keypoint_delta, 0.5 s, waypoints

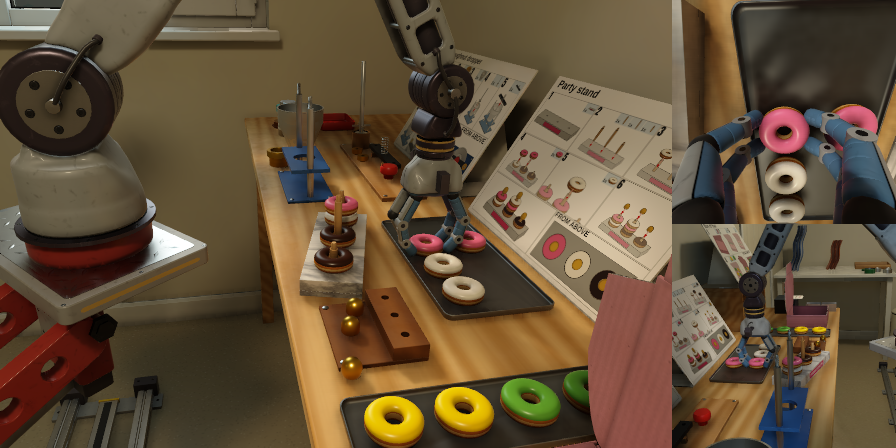R 159 380 781, 1 100 0, 98 -1 20, 45, tips 18 -30 146, 18 30 146, -18 31 146, -18 -30 146. Base. Camera 402, 1 41 91, 100 -2 0

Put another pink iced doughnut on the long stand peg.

R500492500518500504483500497t500504500i500493499m500493499r500506499 B500500500
